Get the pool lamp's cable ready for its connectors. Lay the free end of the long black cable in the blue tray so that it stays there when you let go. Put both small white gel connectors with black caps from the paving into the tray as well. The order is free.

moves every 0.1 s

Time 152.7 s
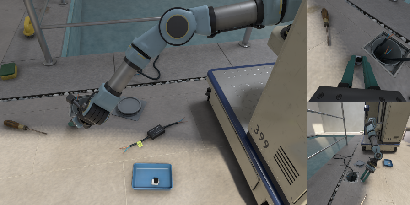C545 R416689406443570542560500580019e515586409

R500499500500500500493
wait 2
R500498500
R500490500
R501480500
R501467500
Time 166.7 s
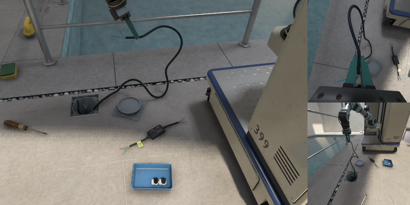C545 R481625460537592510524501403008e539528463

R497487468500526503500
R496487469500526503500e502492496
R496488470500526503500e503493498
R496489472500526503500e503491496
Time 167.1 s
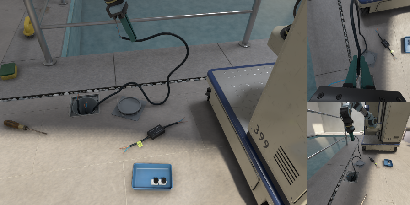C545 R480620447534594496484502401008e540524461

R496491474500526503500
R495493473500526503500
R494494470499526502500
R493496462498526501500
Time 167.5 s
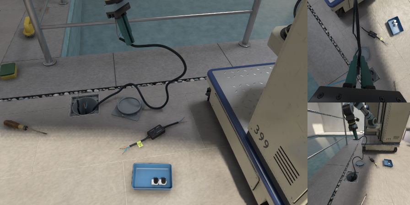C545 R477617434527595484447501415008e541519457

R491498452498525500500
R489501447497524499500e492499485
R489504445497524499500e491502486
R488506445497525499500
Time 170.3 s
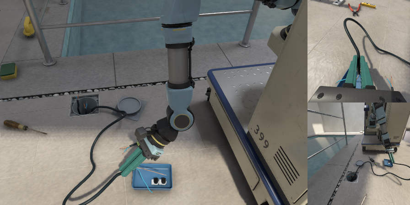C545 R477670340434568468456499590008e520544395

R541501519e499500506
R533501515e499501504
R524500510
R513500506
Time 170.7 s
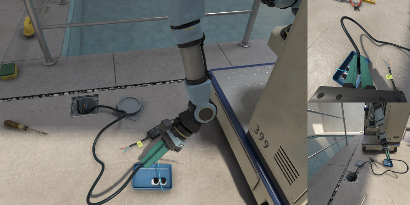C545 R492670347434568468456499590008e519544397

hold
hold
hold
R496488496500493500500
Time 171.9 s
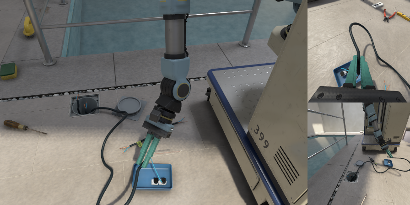C545 R489663341462569438414499551008e520537418

R498501495500481499500
R498502496500481499500e498534555
R498501496499481500500e500546560
R499501497499480500500
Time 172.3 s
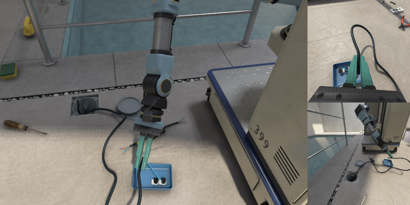C545 R488664339482570431403499524008e519550438

R499502499500481500500
R500502501500481500500
R502502501499481500500
R503502503499481500500e508553513
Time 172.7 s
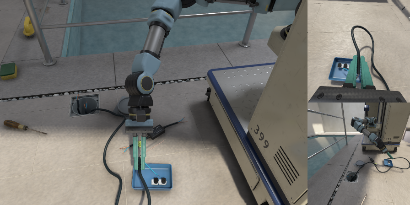C545 R488665340502570429400499496008e523576455

R505503504499481500500
R506504505500481499500
R506504506500482499500
R504503504500489500500
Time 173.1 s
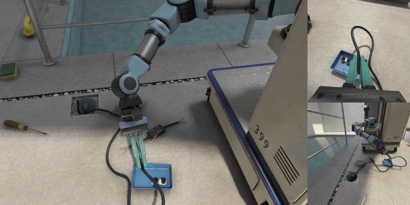C545 R490667342522570432405500469008e524589455

R502501501500496500500
hold
hold
R497507501500503500500
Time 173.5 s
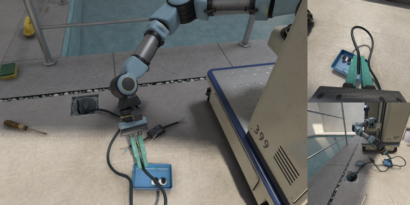C545 R490668342523570432405500468008e524590454

R494516502501506501500e502508501
R496520502e502512499
R498520501e501512496
R499520500501500500500e501514494
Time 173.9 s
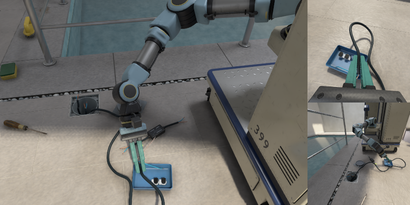C545 R489677343519571432404500473008e525594453

R500520500
R500519500
R500518500
R500515500
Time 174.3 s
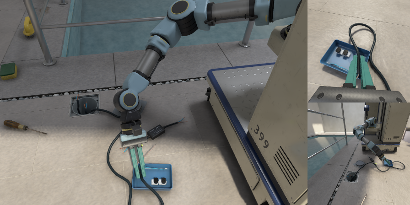C545 R488685343519571433404500472008e525600451

R501512500
R500507500
hold
hold
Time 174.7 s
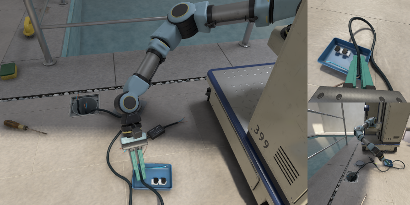C545 R488687343519571432404500472008e526602450

R501501504501502501500
R502501508
R503500510500502500500
R503500509500502500500
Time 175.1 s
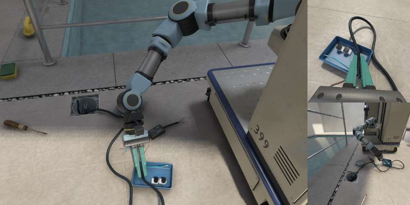C545 R489688346517571432403499475008e527601453

R503500510501502500500e504500509
R503500510501502500500
R503500509500502500500
R502500509500502500500
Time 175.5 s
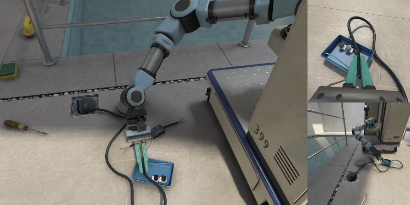C545 R491688350515572432402499478008e529601458

R502499509500502500500
R503499509500502500500
R503500509500502500500
R503500509
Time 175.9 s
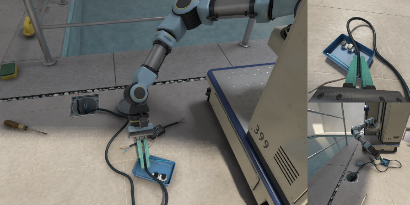C545 R492688354513572431402500481008e530599462

R501500506500501500500
hold
hold
R501500500500500500513
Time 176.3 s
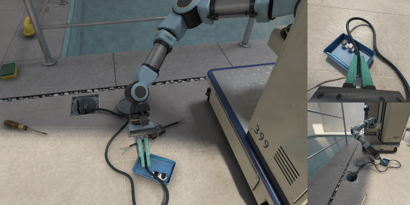C545 R492688355513571431402500482008e531599463

hold
R501499500
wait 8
R500499500
hold
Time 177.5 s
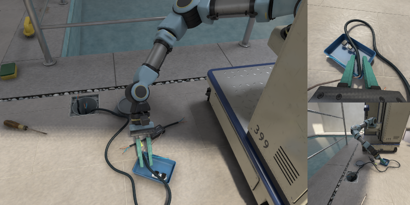C545 R492688355513571431402500482021e531599463

hold
R500495500
R500489501
R499481504e500489506
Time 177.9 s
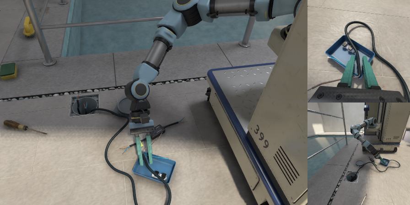C545 R492684356513571431402500482021e531597464

R499474506500500500539e502485510
R499467510e502478512
R498461512e503473514
R498457513e505473515
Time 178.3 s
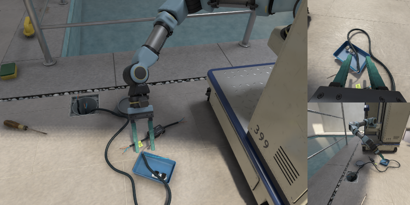C545 R491669360512572431402500482044e532587469

R498457514e506474514
R498458513e506475512
R498460513e508477513
R498465512e506480510
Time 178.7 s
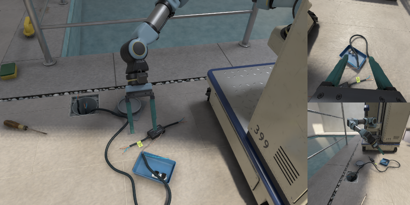C545 R490651366512572431402499482060e535575475

R498471509e506485508
R500483505e504493505
Re500499500
hold
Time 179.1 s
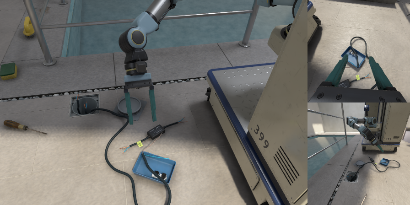C545 R490645368513572431402500482060e537571478

hold
hold
hold
hold
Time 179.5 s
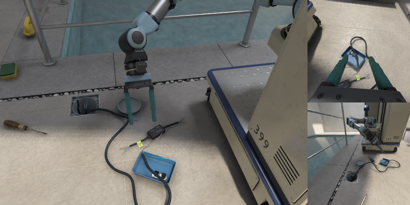C545 R490645368513571431402500482060e537571478

hold
R500499500
hold
hold
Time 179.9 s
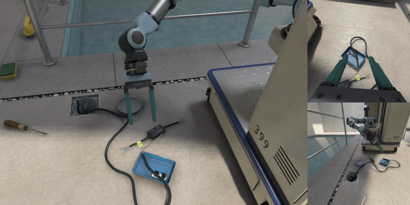C545 R490645368513571431402500482060e537571478

done
